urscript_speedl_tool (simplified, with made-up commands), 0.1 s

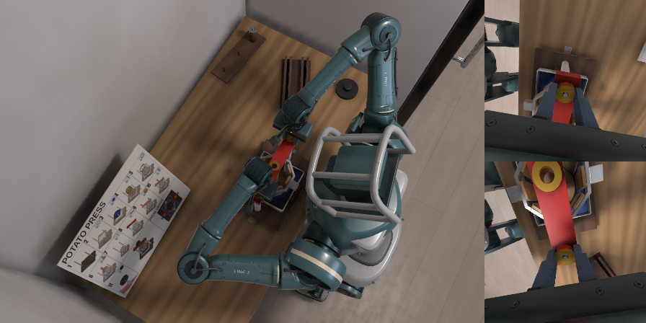R 115 1390 576, 0 100 0, -87 0 49, 27. L 9 1391 398, 0 100 0, -84 0 54, 27. Base. Camera 1607, -3 94 34, 100 3 0

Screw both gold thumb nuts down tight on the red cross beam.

right: speedl(in_tool([0.000, 0.000, 0.000, 0.00, 0.00, 0.00]), a=5)
right: rq_move(213)
left: speedl(in_tool([0.000, 0.000, 0.000, 0.00, 0.00, 0.03]), a=5)
left: rq_move(215)
set_base([0.000, 0.000, 0.00])
